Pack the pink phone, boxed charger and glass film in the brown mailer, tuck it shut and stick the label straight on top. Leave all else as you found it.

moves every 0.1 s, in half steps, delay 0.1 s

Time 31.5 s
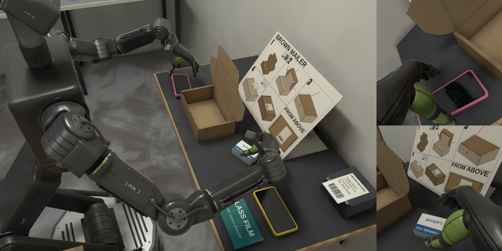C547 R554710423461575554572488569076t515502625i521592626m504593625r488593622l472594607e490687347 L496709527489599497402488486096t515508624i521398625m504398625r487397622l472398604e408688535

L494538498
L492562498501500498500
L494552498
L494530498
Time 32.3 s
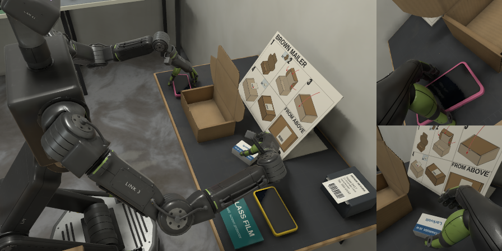C547 R554710423461575554572488569076t515502625i521592626m504593625r488593622l472594607e490687347 L495722527490599497402489485096t515508624i521398625m504398625r487397622l472398604e403693533

hold
Lt500498500i500502500m500503500r500502500l500499500
Lt500488500i500513500m500512500r500512500l500506503
Lt500488500m500512500
Lt500489500i500511500m500513501r500512500l500506503
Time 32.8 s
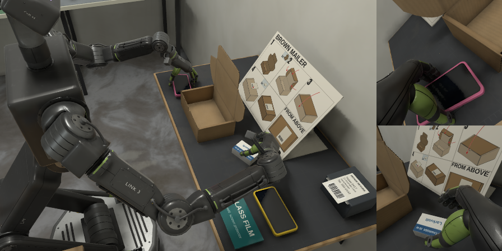C547 R554710423461575554572488569076t515502625i521592626m504593625r488593622l472594607e490687347 L495722527490599497402489485077t515499625i521408626m504406625r487407622l472403606e403693533

Lt500496500i500499500m500502500r500505500l501507503
Lt500490501i500504501r500501500
Lt500481501i500509501m500502500r500501500
Lt500476499i500513500m500505500r500503500l500502501
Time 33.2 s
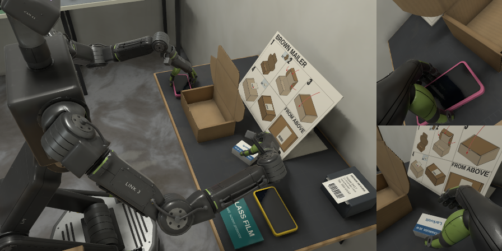C547 R554710423461575554572488569076t515502625i521592626m504593625r488593622l472594607e490687347 L495722527490599497402489485074t516497625i521408626m504407625r487408622l473409609e403693533

hold
L500488500t500477499i500514500m500506500l500501500
L500474500l500501500
L498458499501500496500
L496446499502500494500
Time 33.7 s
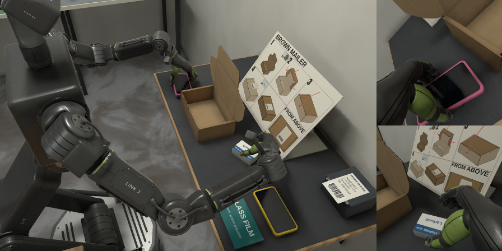C547 R554710423461575554572488569076t515502625i521592626m504593625r488593622l472594607e490687347 L495720527489599497402489486073t516496625i521409625m504408625r487408622l473413610e403692533

L496440499502500492500
L498438499503500490500
L499438498503500490500
L498438499503500490500
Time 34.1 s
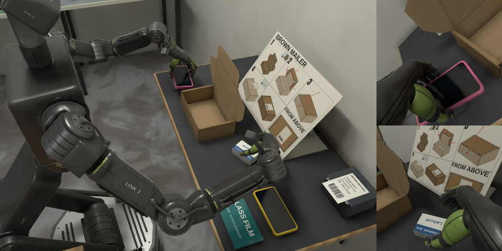C547 R554710423461575554572488569076t515502625i521592626m504593625r488593622l472594607e490687347 L495707527496600499401496485073t516496625i521409625m504408625r487408622l474414610e404688536

L498454499502500492500
hold
hold
hold
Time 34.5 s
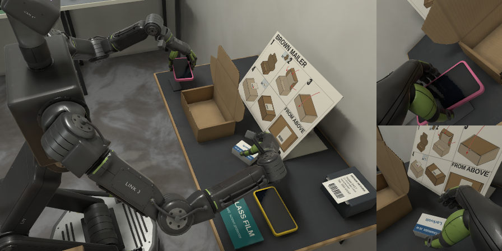C547 R554710423461575554572488569076t515502625i521592626m504593625r488593622l472594607e490687347 L495700527500600500401500485073t516496625i521409625m504408625r487408622l474414610e404687537

hold
L512492462500496500500
L529490423500492500500
L539492401502492501500
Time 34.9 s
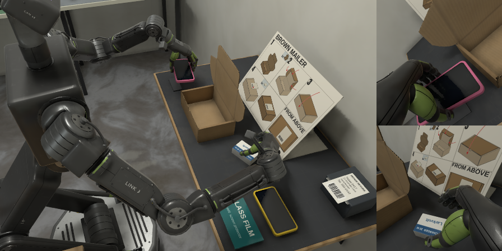C547 R554710423461575554572488569076t515502625i521592626m504593625r488593622l472594607e490687347 L497700519500600500402500482073t515496625i521409625m504408625r487408621l474414610e409688534

L539496399502492501500
L539498399500492500500
L537498400501492498500
L537498400501492498500
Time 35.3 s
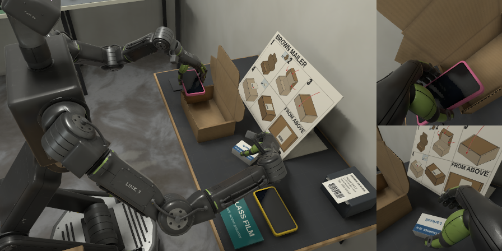C547 R554710423461575554572488569076t515502625i521592626m504593625r488593622l472594607e490687347 L505700500499600500403499477073t515496625i521409625m504408625r487408622l473414610e421691526

L537498400500492500500
L537498400500492500500t499478499i499514500r501504500e564494438
L535498408500494500500e557478455
L521498445501496498500e535478478
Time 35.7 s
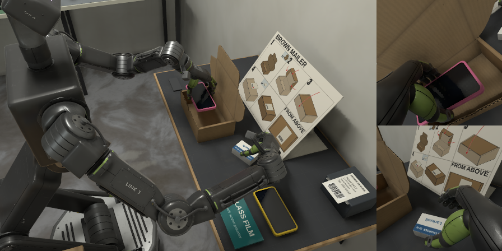C547 R554710423461575554572488569076t515502625i521592626m504593625r488593622l472594607e490687347 L514700479499600500404500471073t515496625i521409625m504408625r487408621l473414610e435691513

L505496483
hold
hold
hold
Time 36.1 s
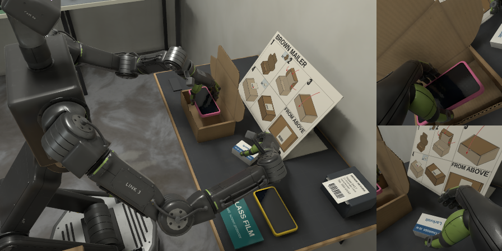C547 R554710423461575554572488569076t515502625i521592626m504593625r488593622l472594607e490687347 L516700474500600500405500470073t515496625i521409625m504408625r488408621l473414610e440688510

hold
L505516503500502500500
L511538507
L507554506500502500500
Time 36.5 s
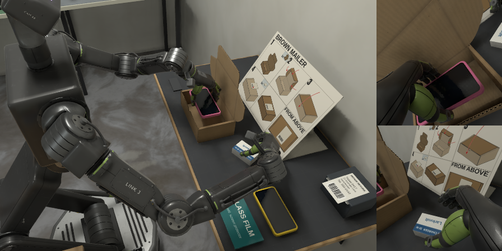C547 R554710423461575554572488569076t515502625i521592626m504593625r488593622l472594607e490687347 L517703474500600500404500471073t515496625i521409625m504408625r488408621l473414610e439689510

L499560502
L496564499
L496562501
L496546501
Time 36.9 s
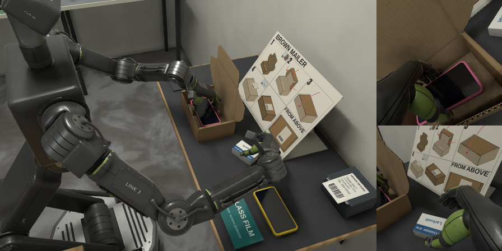C547 R554710423461575554572488569076t515502625i521592626m504593625r488593622l472594607e490687347 L518717475500600500404500471073t515496625i521409625m504408625r488408621l473414610e435694509

L498528501
L498512501
L498504501t500483500i500510501m500504500r500503500l499498499
L498500499t500494500i500503500m500501500r500501500l500499500
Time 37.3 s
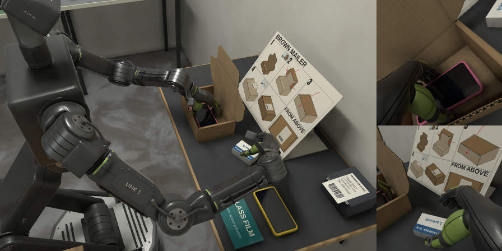C547 R554710423461575554572488569076t515502625i521592626m504593625r488593622l472594607e490687347 L518723475500600500404500471073t515496625i521409625m504408625r488408621l473413610e432697509

Lt500501500i500499500m500499500r500499500
Lt500503500i500497500m500496500r500497500l500496499
Lt500504500i500495500m500494500r500495500l500495498
hold
Lr500497500
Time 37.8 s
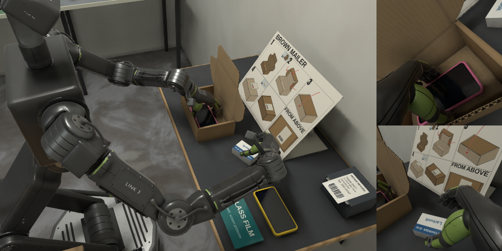C547 R554710423461575554572488569076t515502625i521592626m504593625r488593622l472594607e490687347 L518723475500600500404500471080t515500625i521405626m504406625r487405622l473411609e432697509

Lm500497500
hold
hold
R491518510500502500500 L498462501m500498501
R487538519 L498426501e527470509
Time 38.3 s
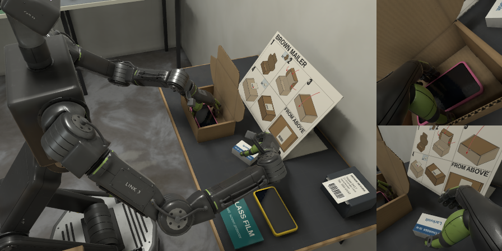C547 R554711424461575554572488568076t515502625i521592626m504593625r488593622l472594607e489687347 L518720475500600500404500471085t515502625i521403625m504401625r487402622l474412609e433696509

R484542523 L498408501t500501500m500501500l499492497
R485532519501502498500 L495412505498500499500t500495500i500506500m500506500r500506500l499502500
R485528519 L492428516490498497500t500489500i500512500m500511500r500512500l499503500
R485524519 L489446532483494493500i500512500m500512500r500512500
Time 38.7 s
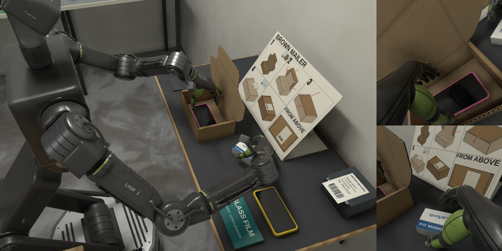C547 R551720428462575555573488567076t515502625i521592626m504593625r488593622l472594607e487692349 L517703476501600497404500471075t515497625i521409625m504406626r487408622l474415610e437690511

R488516513 L487464548476492489500t500490500i500511500m500512500r500511500
Rt500503500i500495500m500494500r500494500l500495502 L483476557469490485500t500497500i500505500m500505500r500505500
R498498501t500509500i500489500m500488500r500488500l500489502 L482482561467490485500t500497500i500503500m500505500r500504500l499497498
Ri500489500m500488500r500488500l500488501 L482484561467490483500t500502500m500501500l499492498
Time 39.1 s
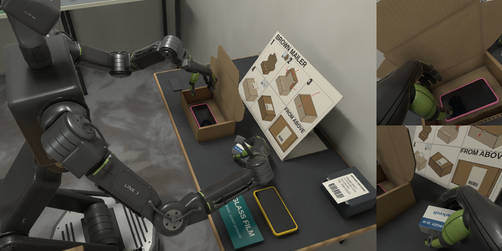C547 R550722430462575555573488567071t515503625i521590626m504589625r488590622l472591608e486693350 L515697485510597480406502465057t515489625i521419625m504417626r487418622l474417611e431692516

Rt500509500i500489500m500488500r500488500l500489500 L484484560467488483500t500497500i500503500m500502500
Rt500508500i500488500m500489500r500489500l500491500 L484484560469488485500i500501500m500502500l499497499
Rt500508500i500495500m500501500r500495500l500495500 L482482559469490485500t500495500i500502500l499505500
Rt500499500i500499500m500500499l500496500 L482484559467490485500t500500499i500499500m500501500l500503500
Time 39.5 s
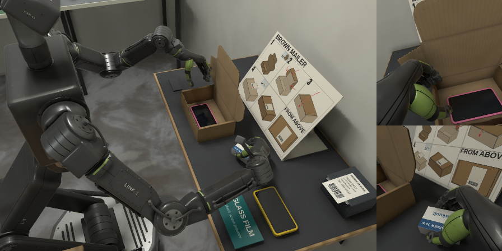C547 R550722430462575555573488567050t515511625i521576626m504576626r488575622l472576609e486693350 L512693499525587457410504456052t515487625i521421625m504419626r487419622l473414610e416697523

Rt500505499i500499499m500499499 L482484559467490485500t500500499l500503499
Rt500511498i500495499m500496499 L482484559469488485500t500501500
Rt500515498i500493499m500496499r500498500 L482484559469488484500l500502500
L485486558467490483500
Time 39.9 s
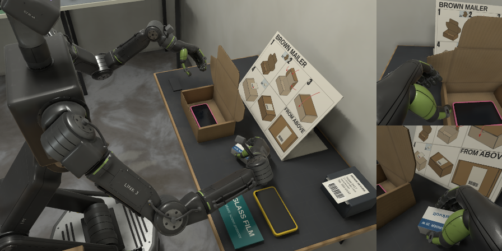C547 R550722430462575555573488567049t516512624i521576625m504577625r487576622l472575609e486693350 L509690509536573442414503449052t515487624i521420625m504420626r487419622l473417609e408699524

Rt499515498i499491499m500493499 L485486558467490485500
Rr500497499 L486486554471490486500
L489490532482492491500
Rl501499500 L495496511
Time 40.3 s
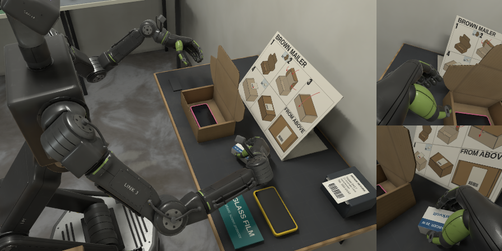C547 R550722430462575555573487567048t516512624i521575625m504576625r487575622l472575609e486693350 L506687521548553430418500443052t515487625i521420625m504420626r487419622l473417609e400702524

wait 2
L499498498
hold
L499498496
hold
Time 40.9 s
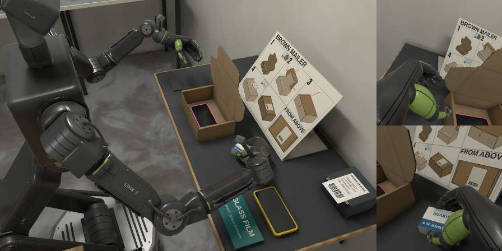C547 R550722430462575555573487567048t516512624i521575625m504576625r487575622l473574609e486693350 L506686521549553430418499443052t515487625i521420625m504420626r487419622l473417609e400703523

hold
hold
R492472498
R481444495498502499500
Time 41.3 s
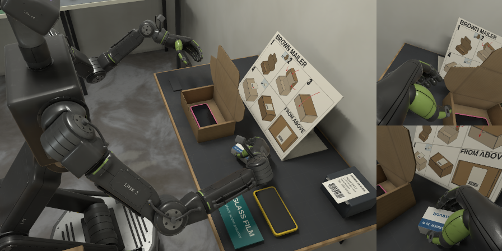C547 R550722430462575555573487567048t516512624i521575625m504576625r487575622l473574609e486693350 L507686521548553430418499443052t515487625i521420625m504420626r487419622l473417609e400703523

R458426487500508500500t498515499i500498500m501493499r501498500l499500500
R433426478500514500500
R419426477500516500500
R417432486500516500500
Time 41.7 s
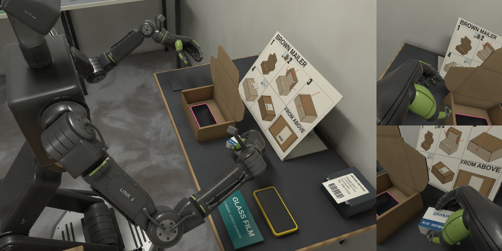C547 R542709427466575556577488563046t516513625i521572625m504577626r487575622l472575609e482691339 L507687521548553430418499443052t515487625i521420625m504420626r487419622l473417609e400703523

R429446516502516501500
R444466547501516502500
R457484577501516502500
R466494598499516502500
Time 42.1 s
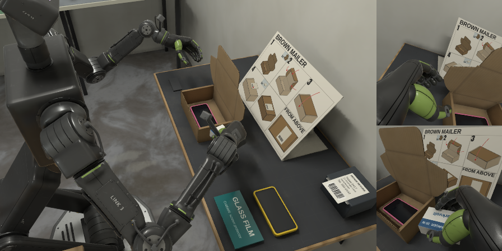C547 R526698432474575561585488551046t516513625i521572625m504577626r488575622l472575609e477690332 L506686521548553430418499443052t515487625i521420625m504420626r487419622l473417609e400703523

R469498608500518500500
R469498608502518501500
R470498606502518501500
R470498606500518500500t497514498m501492498l501498500
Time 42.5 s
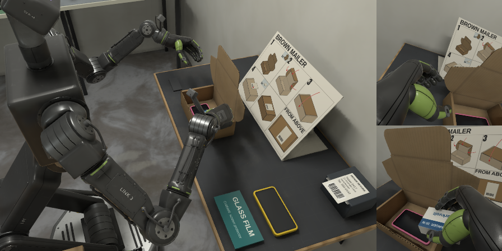C547 R521698452480575563590488542046t516513625i521572625m504577626r488575622l472575609e480698347 L507687521548553430418499443052t515487625i521420625m504420626r487419622l473417609e400703523

R470500606498518499500
R474500599500516500500
R482498561501510498500
R493498519501504498500
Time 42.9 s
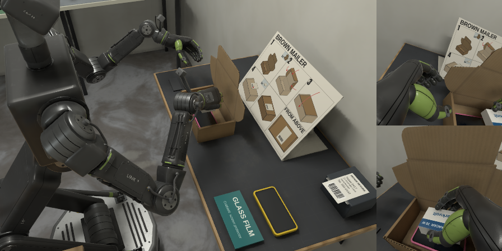C547 R515698475488575565595489530046t515513625i521572625m504577626r488575622l473575609e479704372 L506687521548553430418499443052t515487625i521420625m504420626r487419622l473417609e400703523

hold
hold
R499498498500500500500
hold
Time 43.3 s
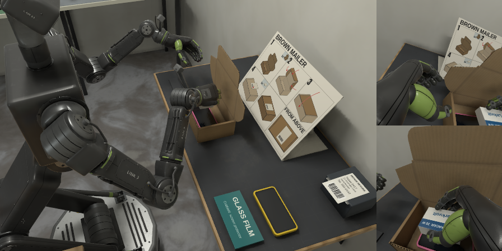C547 R515698478490575566595488528046t515513625i521572625m504577626r488575622l473575609e478705375 L506686521548553430418499443052t515487625i521420625m504420626r487419622l473417609e400703523

R504506501
R514520502500498500500
R516538502t498514498m501491497l499499500
R512550501500498500500
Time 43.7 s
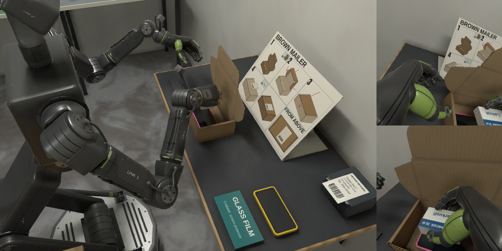C547 R516702479490575565595488529046t515513625i521572625m504577626r488575622l473575609e478705374 L506687521549553430418499443052t515487625i521420625m504420626r487419622l473417609e400703523

R504558499
R499562498
R499552496
R499538496
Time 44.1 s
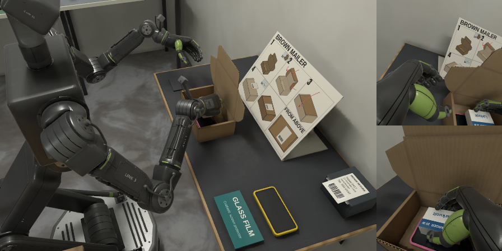C547 R517713479489575565595488530046t515513625i521571625m504576625r488575622l472575609e474708373 L506687521548553430418499443052t515487625i521420625m504420626r487419622l473417609e400703523

R501522498e498502493
hold
R499504498t499508499i500499500m500496499r500499500
Rt500501500i499500500m500500501r499500500l501500500
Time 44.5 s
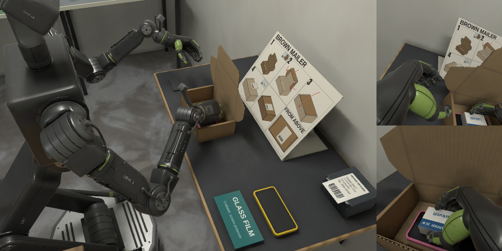C547 R517718479489575566595487530046t515512625i521571625m504576625r488575622l472575609e473709371 L506686521549553430418499443052t515487625i521420625m504420626r487419622l473417609e400703523

R499504498t500498500i500503500m500502500r500502500l500502500
Rt500496500i499505500m500504500r500505500l500504500
Rt500491499i500516500m500511499r501512500l499513500
Ri499519500m500512499r500511500l500514500
Rt500498500i499517500m500508500
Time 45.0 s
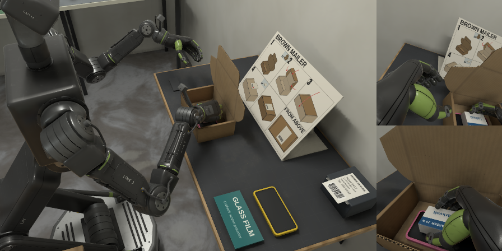C547 R518719479489575566595488530062t515506624i522581625m504584626r488584622l471584610e473709371 L506687521548553430418499443052t515487625i521420625m504420626r487419622l473417609e400703523

Ri499508500m500501500
Ri500498500l501500500
Ri500495500
Rt500501500
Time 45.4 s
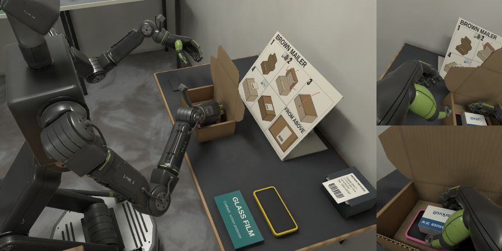C547 R517719479489575565595488530070t515505624i521592625m504588625r488588622l473589609e473709371 L506687521548553430418499443052t515487625i521420625m504420626r487419622l473417609e400703523

hold
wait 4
R497498497
hold
hold
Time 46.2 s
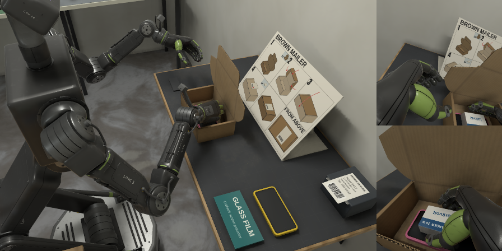C547 R517719479489575565595488530066t515506624i521588625m504588625r488588622l473590609e472709371 L506687521548553430418499443052t515487625i521420625m504420626r487419622l473417609e400703523

hold
R499460498
R497424495t500494500i500506500m500506500r500506500l500505498
R500416485498500499500t500482499i500514500m500518500r500518500l500511495
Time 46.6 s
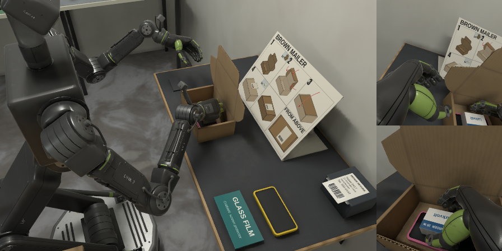C547 R517711478489575565595488529068t515505624i521589625m504589625r487589622l473591609e475707372 L506687521548553430418499443052t515487625i521420625m504420626r487419622l473417609e400703523

R502430469494500498500i500514500m500518500
R510454439490500497500r500512499
R515474411484500498500i500505499l499507497
R519484397482502497500l499507497e522472425 L499496496
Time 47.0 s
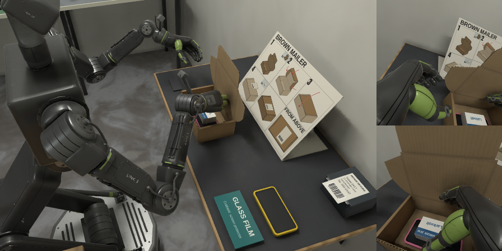C547 R519701466491580559595489530096t515489623i521604625m504606625r487607622l473599605e480703365 L506687521548553430418499443052t515487625i521420625m504420626r487419622l473417609e400703523

R519486395482502497500t500499500
R519488397482500499500
R519486397480500499500
R519488397480500497500
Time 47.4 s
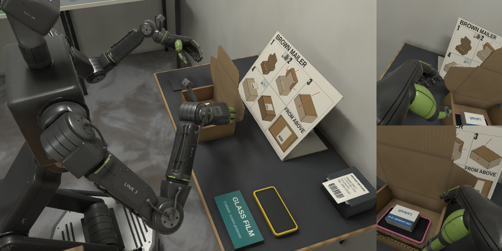C547 R523700447492586550595491530096t515488623i521605624m504607625r487607622l473603603e482698353 L506686521548553430418499443052t515487625i521420625m504420626r487419622l473417609e400703523

R518492399482502497500
R516498399482502497500l499502499
R516504399480500499500
R516510401480500499500
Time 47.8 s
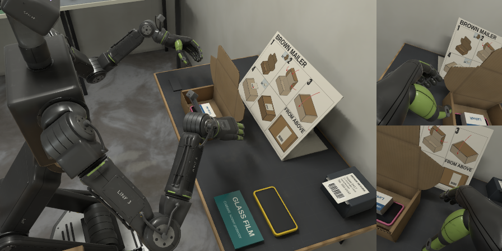C547 R528699424495593537595493530096t515488623i521605624m504607625r487607622l472604603e481690336 L506686521548553430418499443052t515487625i521420625m504420626r487419622l473417609e400703523

R514518400482502497500e471452424
R514522400482502497500
R514522402480502497500
R514522402480502497500
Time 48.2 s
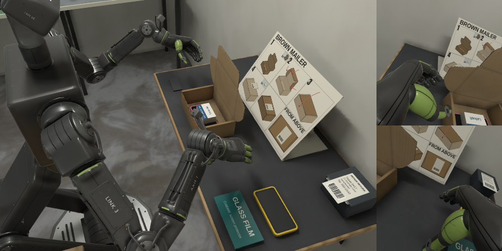C547 R531703402496597524595496530096t515488623i521605624m504607625r487607622l472605602e475680320 L507686521548553430418499443052t515487625i521420625m504420626r487419622l473417609e400703523

R514524402480502497500
R514524402480502497500
R512524402482502497500
R512524402482502497500
